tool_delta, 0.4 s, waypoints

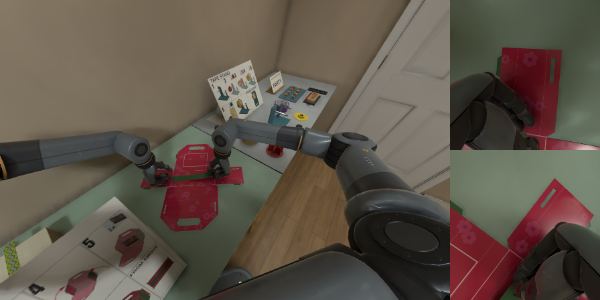R -64 537 383, -70 71 -8, 71 71 0, 0, tips 16 39 123, 24 52 124, 6 53 124, -14 43 56. L -249 534 382, 49 71 50, 49 -70 52, 15, tips 17 -32 123, 25 -61 124, 6 -65 125, -13 -40 67. Base. Head -16 46. Camera 565, 0 72 70, 100 0 0

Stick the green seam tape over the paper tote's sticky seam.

R502501501500500500500t502507498i500497499m500498499r500499500 L502493508499501500502t500500500i500500501m500496502r500500499 B500500500
